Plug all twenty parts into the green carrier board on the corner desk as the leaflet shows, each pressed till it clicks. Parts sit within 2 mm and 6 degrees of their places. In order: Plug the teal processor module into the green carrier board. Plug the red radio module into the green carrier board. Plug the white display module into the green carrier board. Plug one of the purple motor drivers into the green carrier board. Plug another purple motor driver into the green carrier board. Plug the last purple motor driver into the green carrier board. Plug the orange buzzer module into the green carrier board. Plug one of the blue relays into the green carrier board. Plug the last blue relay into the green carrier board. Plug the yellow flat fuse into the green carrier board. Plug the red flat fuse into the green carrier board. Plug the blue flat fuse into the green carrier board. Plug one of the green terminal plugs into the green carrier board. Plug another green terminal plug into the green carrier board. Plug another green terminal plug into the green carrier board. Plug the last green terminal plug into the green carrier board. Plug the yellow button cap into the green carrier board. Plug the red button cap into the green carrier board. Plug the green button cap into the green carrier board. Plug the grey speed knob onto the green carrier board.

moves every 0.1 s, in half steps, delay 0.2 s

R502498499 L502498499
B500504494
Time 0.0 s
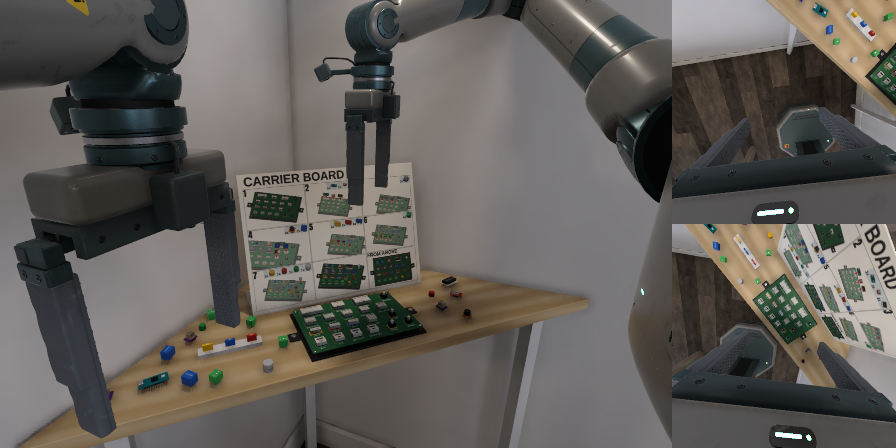C519 R515539412500600500540500592128e590448447 L466551315500600500540500592128e450496233

B502512479
B503523461
B504529451
B504529452
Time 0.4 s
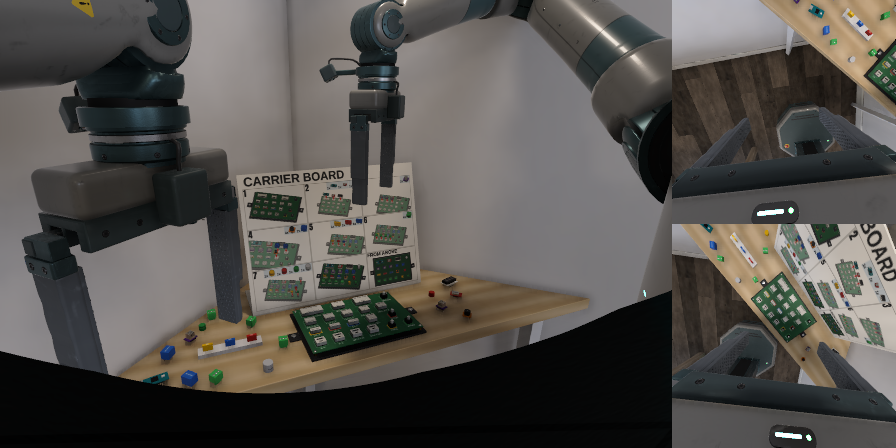C519 R519539413500600500544500590128e592448446 L465551318500600500544500590128e447496235

B504523463
B502512480
B501504488
B502502483
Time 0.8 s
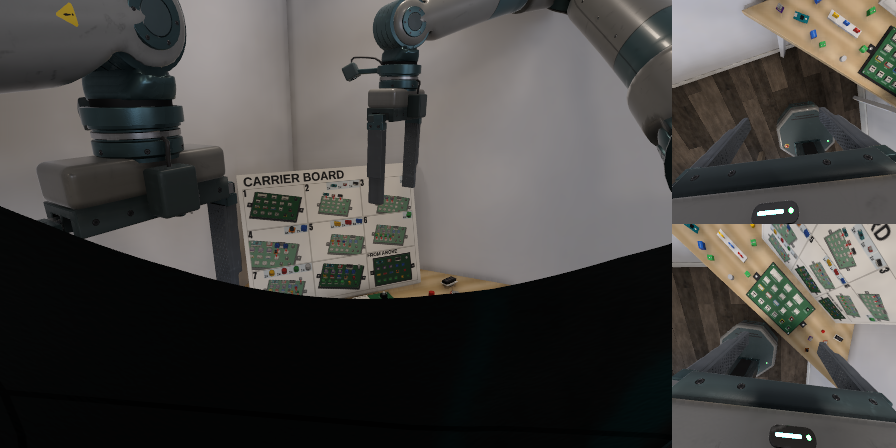C519 R526538411500600500554500584128e605448435 L462551324500600500554500584128e434496245

B504506469
B505509457
B507513446
B508515436
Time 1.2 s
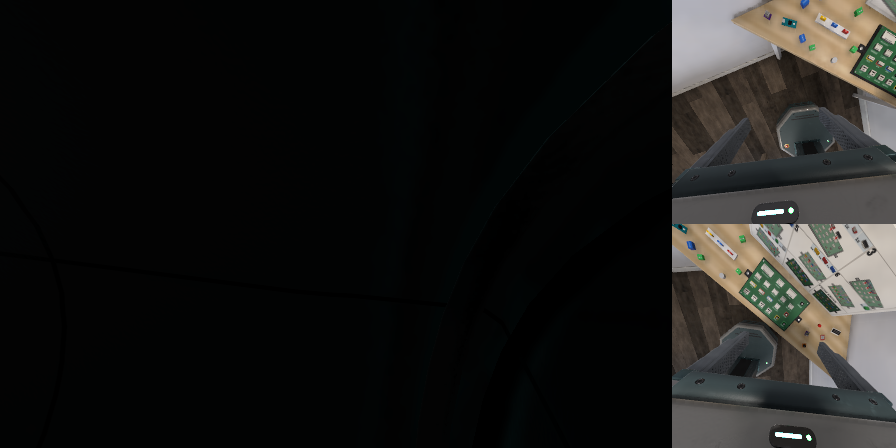C519 R534539415500600500560500580128e612448433 L464551332500600500560500580128e430496253

B509516428
B510516424
B511517422
B510517421
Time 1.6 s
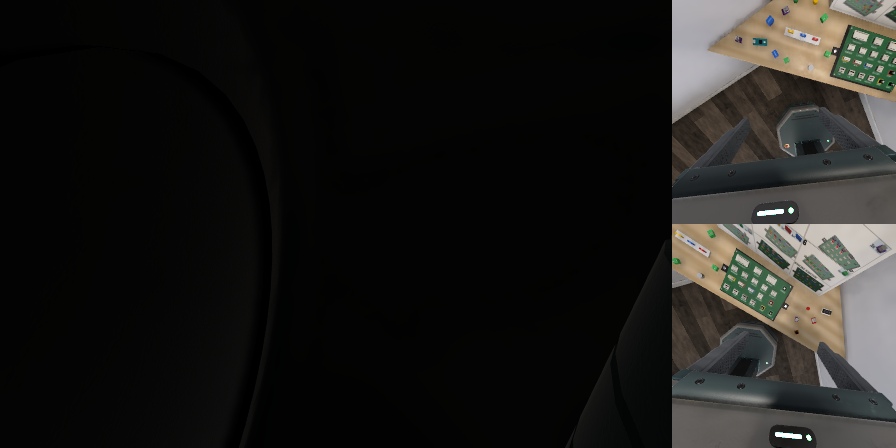C519 R552539420500600500574500567128e632448423 L468551351500600500574500567128e421496278

B509517424
B509515430
B508514438
B507511448
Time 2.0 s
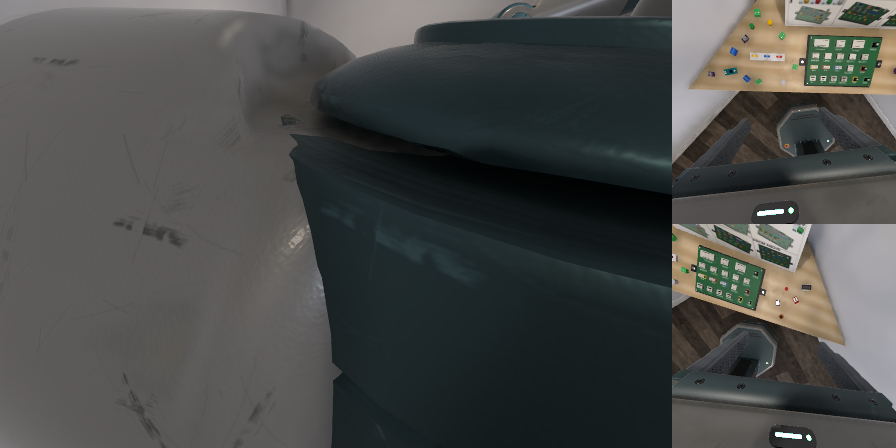C519 R575539421500600500587500549128e654448406 L478551373500600500587500549128e416496313

B505509459
B503506472
B501503486
hold
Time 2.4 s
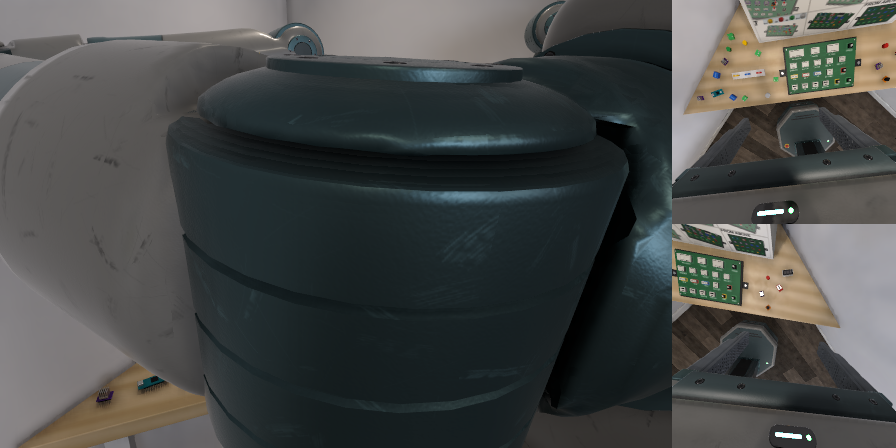C519 R590539419500600500593500536128e667448392 L486551385500600500593500537128e417496337

hold
hold
hold
R500494497 L500494497
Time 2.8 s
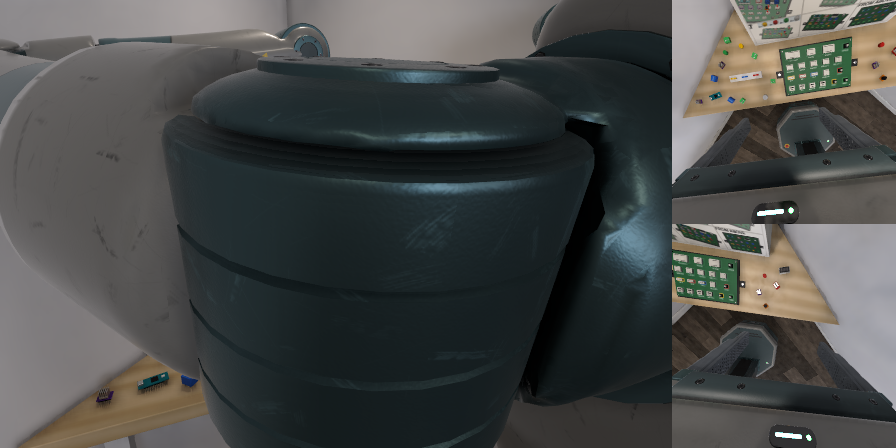C519 R592539419500600500594500535128e668448390 L488551386500600500594500535128e417496340

R500486497e497488502 L500486497e501490502
R500472497e497476502 L500472497e501476502
R500460497e496462505 L500460497e501462502
R500448497e495452504 L500448497e501452502
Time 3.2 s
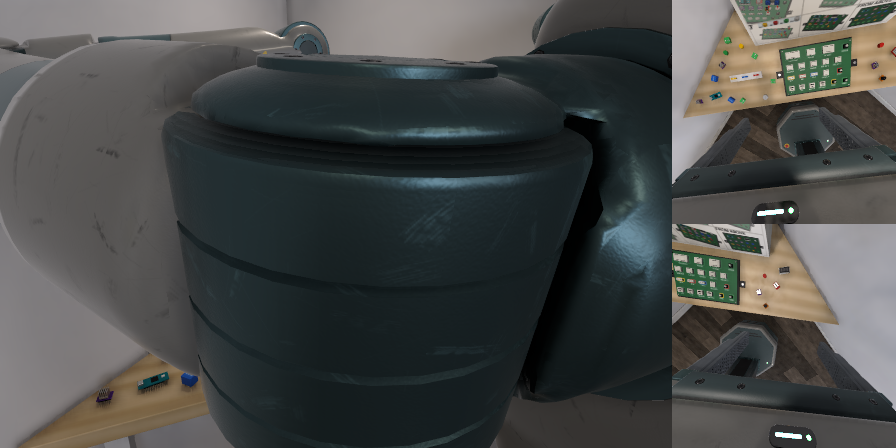C519 R592538419500600500594500535128e668448390 L488550386500600500594500535128e417496340

R499436498e496446501 L500438497e501446502
R499436498e496446501 L499438498e501446502
R499440498e497448502 L499442498e501448502
R499446496e495448504 L499446498e501450502
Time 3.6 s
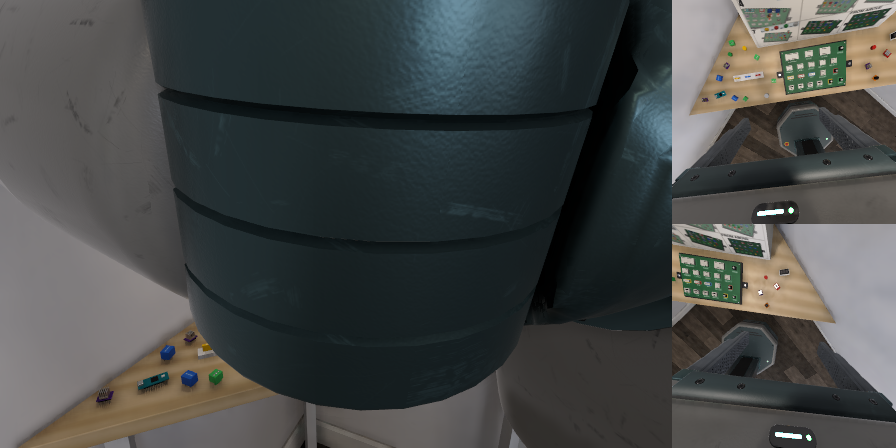C519 R592529419500600500594500535128e668440389 L488541386500600500594500535128e417488340

R500446497e495448504 L500446497e501450502
R500444497e497448502 L500444497e501450502
R500446497e496450505 L500446497e501450502
R500446497e496448505 L500446497e501450502
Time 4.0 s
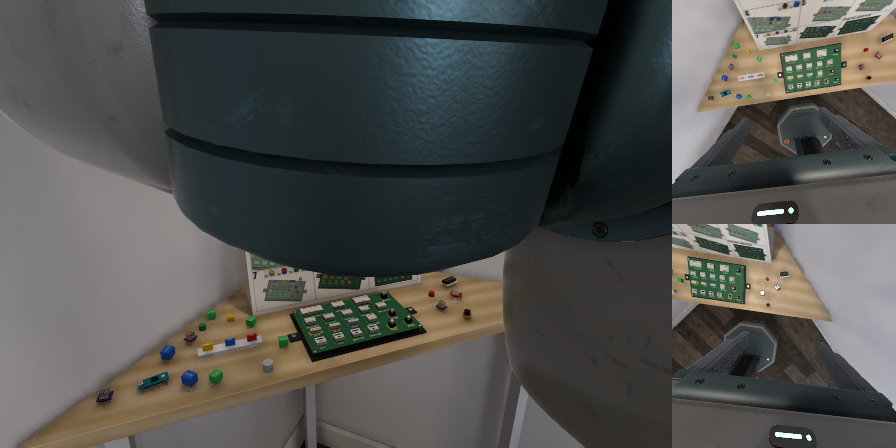C519 R592520419500600500594500535128e668431389 L487532386500600500594500535128e417479340

R500446497e496446505 L500446497e501448502
R499444498e495444504 L500444497e501448502
R498444497e495446504 L499444498e501448502
R498444497e495448504 L498446497e501450502
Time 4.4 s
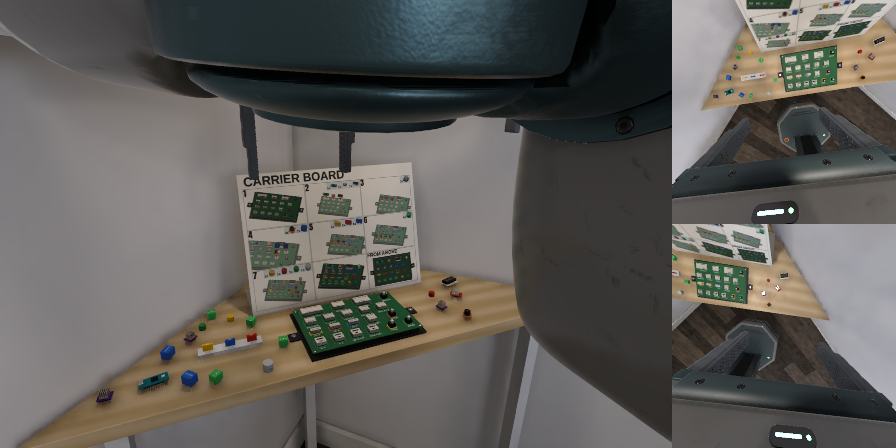C519 R592511419500600500594500535128e669422389 L488523386500600500594500535128e418470340

R499446496e495450504 L499448496e501450502
R500448497e496450505 L499450496e501452502
R500448497e496448505 L500448497e501450502
R500446497e496446505 L500444497e501448502
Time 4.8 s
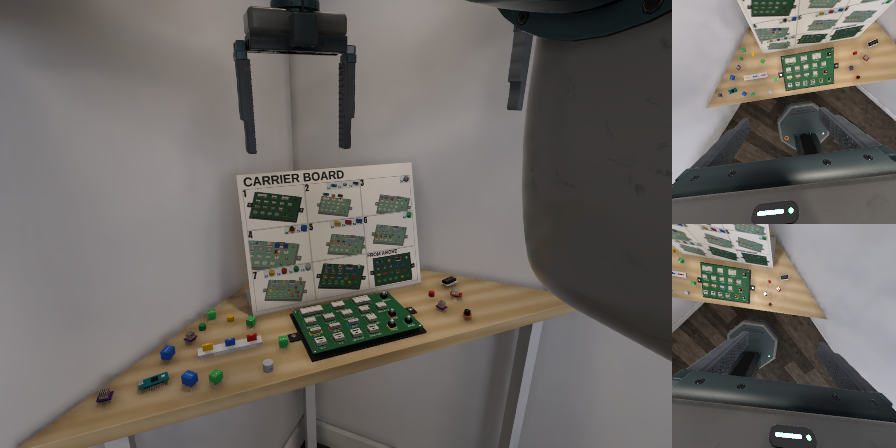C519 R591501419500600500594500535128e668413389 L487514386500600500594500535128e417461340

R500446497e496446505 L500444497e501448502
R500450497e495448506 L500450497e501450502
R500462497e496456508 L500462497e501460502
R500476497 L499476498
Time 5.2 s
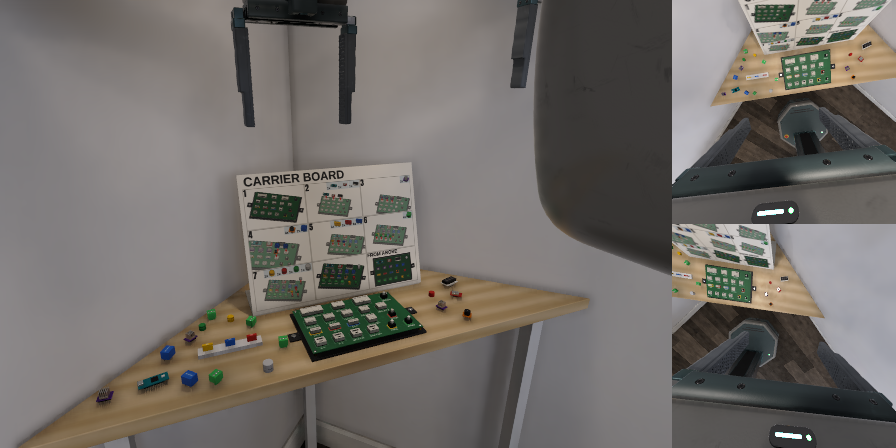C519 R591493419500600500594500535128e668404389 L487505386500600500594500535128e417452340

R500488497
hold
L500496497
hold
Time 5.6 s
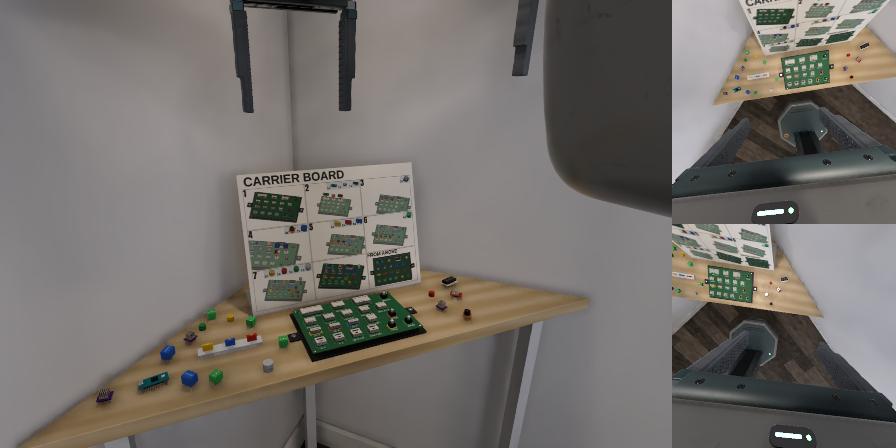C519 R592489419500600500594500535128e668398390 L487502386500600500594500535128e417447340

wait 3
R502498499
R509496498502502499500
R520496500502504499500
R534494502503506498500
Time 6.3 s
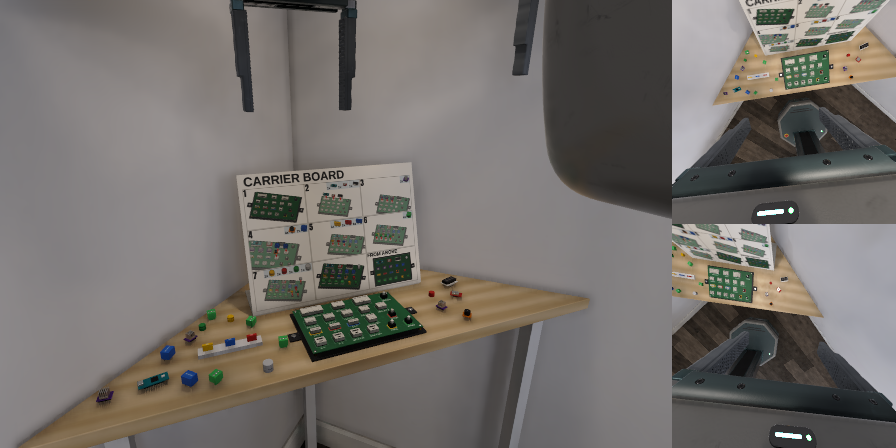C519 R592489419500600500594500535128e668398390 L487502386500600500594500535128e417447340

R547494502503508498500
R558494504503510498500e536504475
R570494503505512496500e543506468
R580496503505512496500e550510463
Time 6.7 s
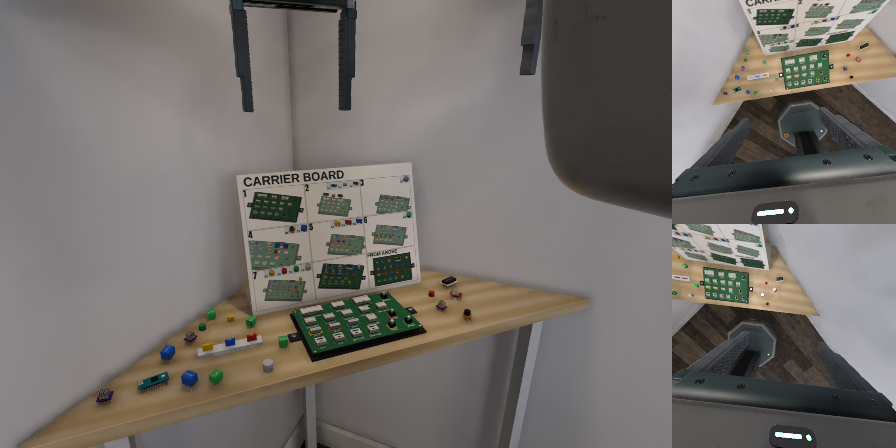C519 R596489420501600501595499533128e672399387 L487502386500600500594500535128e417447340

R586498498504514495500e557520459
R591502494504514495500e560526457
R596506491502516496500e562532453
R595512486502516496500e565538451
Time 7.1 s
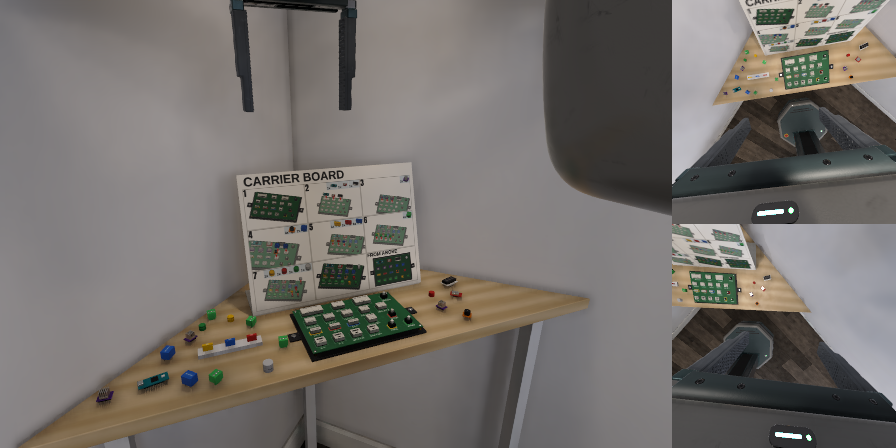C519 R609488420502600503597497526128e682401381 L487502386500600500594500535128e417447340

R596518481500516497500e565548451
R589526475500514497500e567556452
R583534470499514498500e564564455
R573540467497512500500e560572460
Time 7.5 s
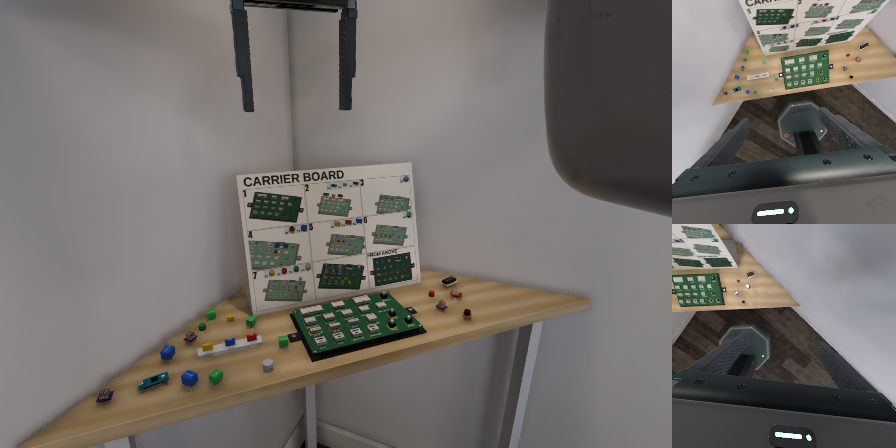C519 R625490419504600504598495517128e694409372 L488502386500600500594500535128e417447340

R564546465496510501500e554580465
R551552464496506501500e548586471
R537558462494504502500
R524560465494502502500
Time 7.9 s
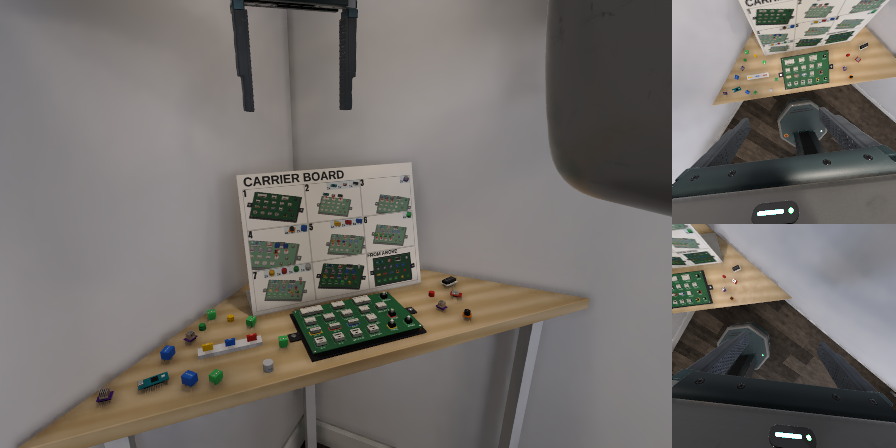C519 R638497414503600503599496510128e705422364 L488501386500600500594500535128e417447340

R509562466495498504500e523598498
R499560468495496504500e518604504
R486558471495492504500e511608514
R479556476497490502500e502602523
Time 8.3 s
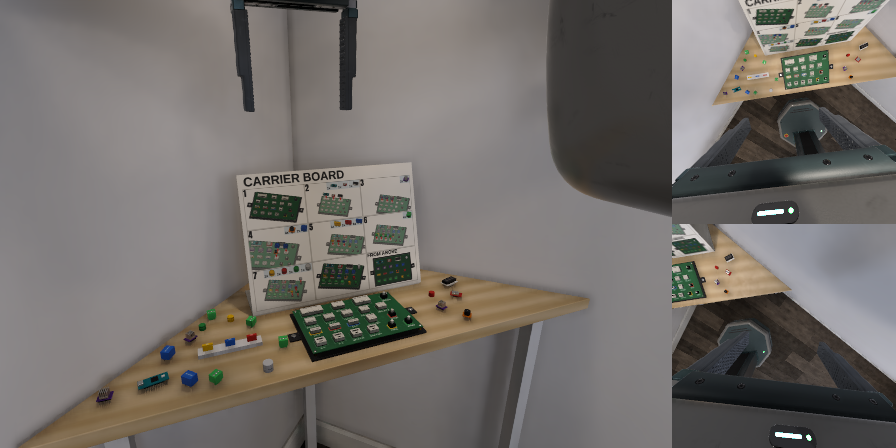C519 R643507409501600499600499508128e712438361 L488501386500600500594500535128e417447340

R470552480498488501500
R462546483498486501500
R456540485498484501500e480596543
R454534489501484502500e476584541
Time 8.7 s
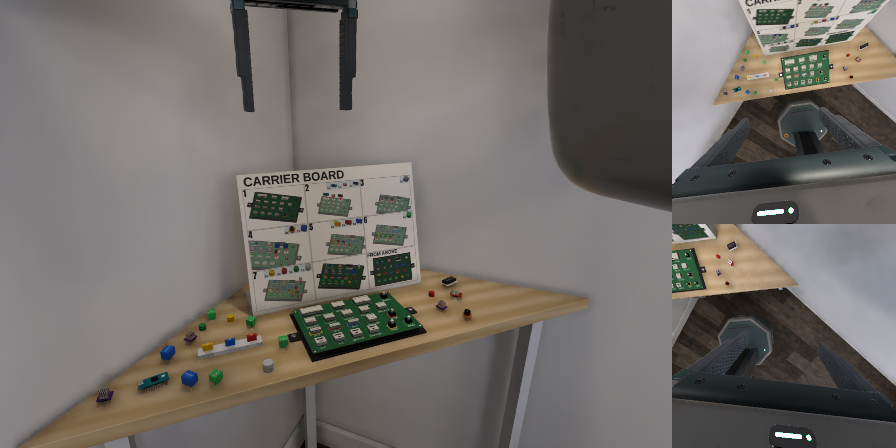C519 R640517405499600497599501513128e713454363 L488502386500600500594500535128e417447340

R454528492501482502500e471568544
R454522495503484500500e469564546
R455518496503484500500e466556545
R458514497504486499500e467546542
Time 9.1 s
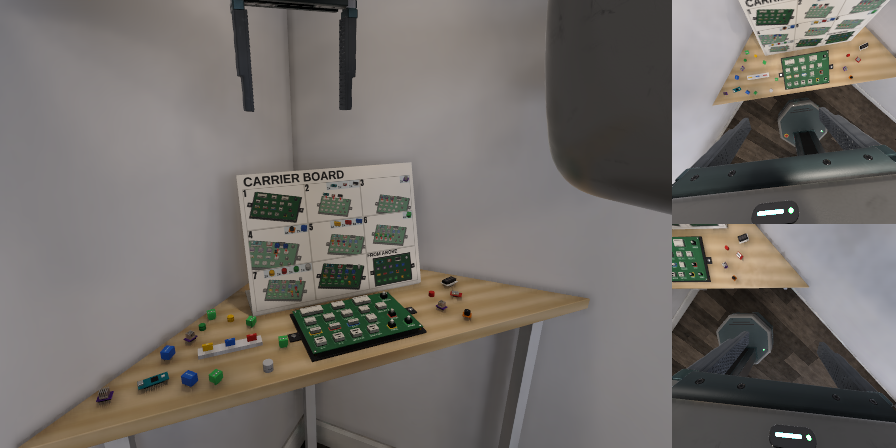C519 R633524404499600497597502522128e710468369 L488501386500600500594500535128e417447340

R463510498503486498500e473538538
R470508497503488498500e472530533
R475504496502490499500e476526528
R480502497e483518520
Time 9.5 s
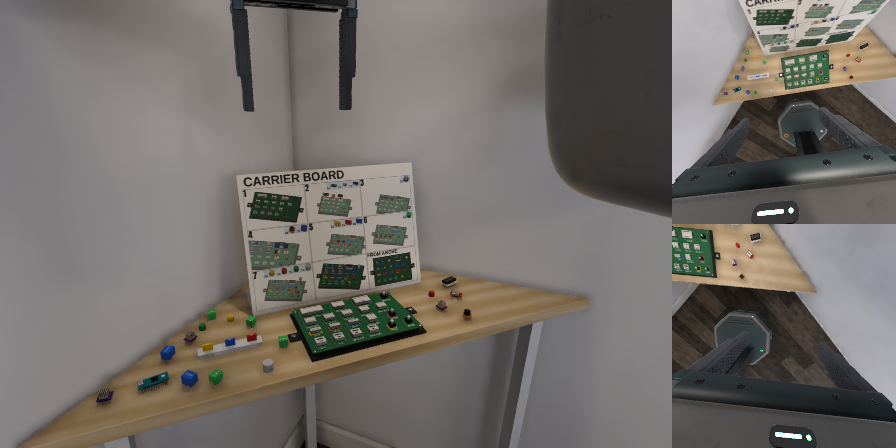C519 R626527404499600499595501531128e705475376 L488501386500600500594500535128e417447340

R486500498503496500500
hold
hold
R498498497500500500500
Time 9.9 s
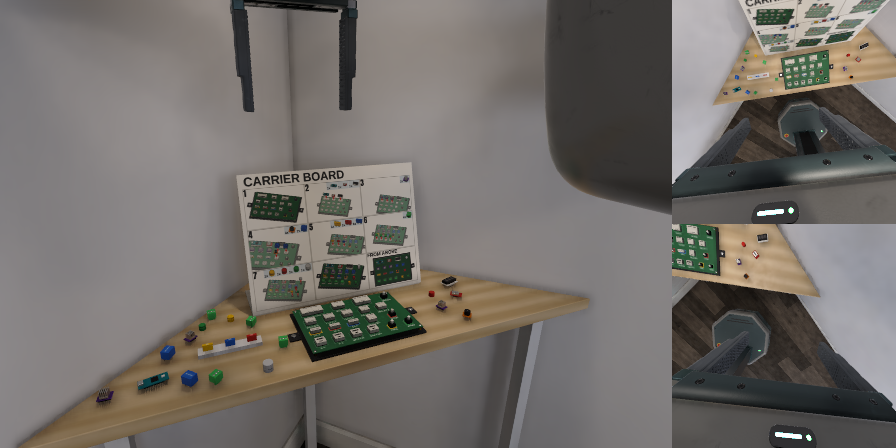C519 R623528404500600500594500535128e702478379 L488501386500600500594500535128e417446340

hold
hold
hold
hold
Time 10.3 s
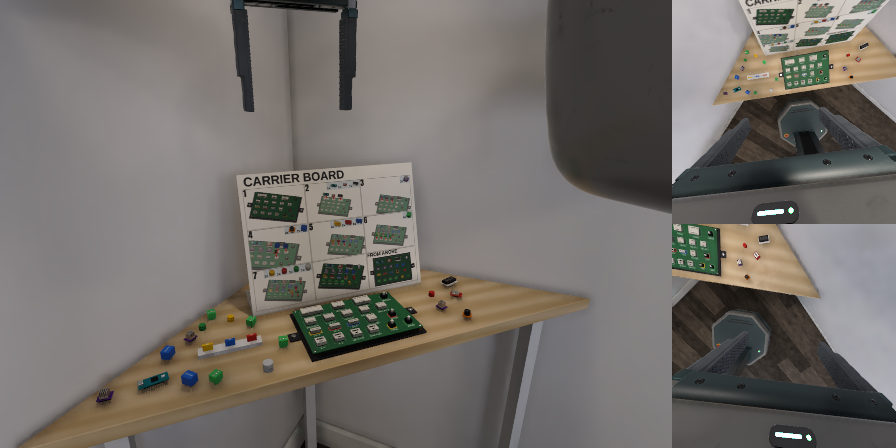C519 R622528404500600500593500536128e701479380 L488501386500600500594500535128e417447340

hold
R499496496
R500496493
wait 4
R494502499500500500486 L492506496500496500486
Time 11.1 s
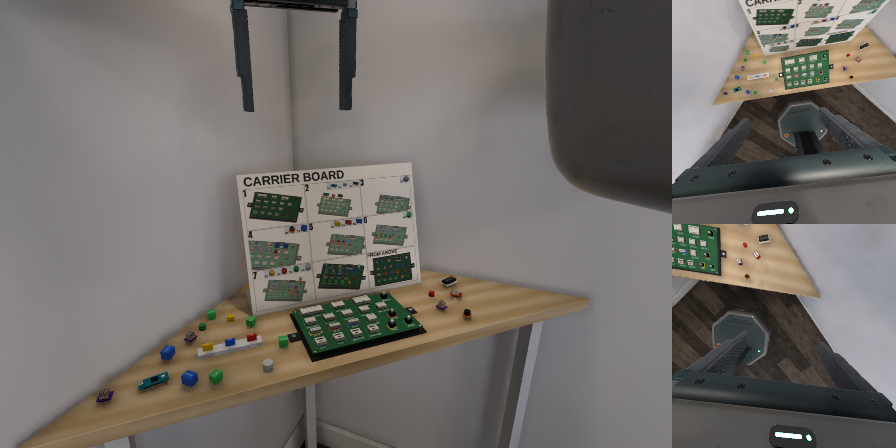C519 R622528403500600500593500536128e701478379 L488501386500600500594500535128e417447340

R488512501500500500473 L485516494500488500473
R477536502 L471542492500476500500
R466564505500500500486 L459568488500464500486
R455588506 L444592485500454500500
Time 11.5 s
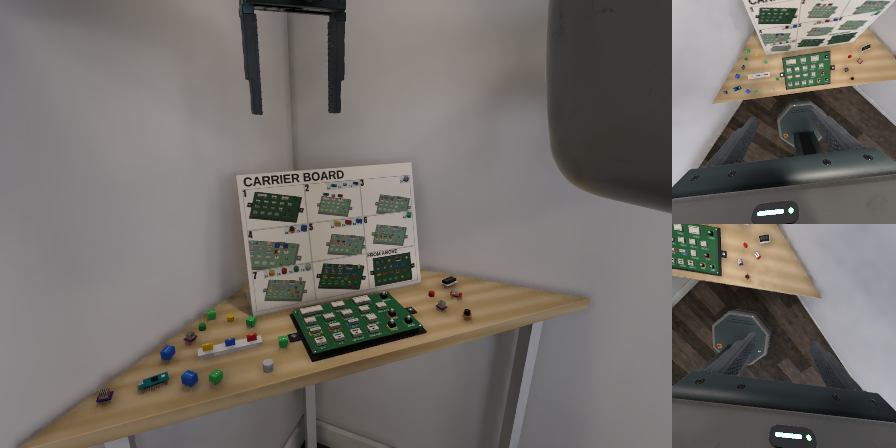C519 R621529404500600500593500536101e701479380 L486503386500600500592500539101e417447340

R446602508500500500487 L432606483500446500486
R440608510 L425610484502442499500
R440610510502500499486 L424612482503440500486
R438610511 L423610481503440500500e469556436
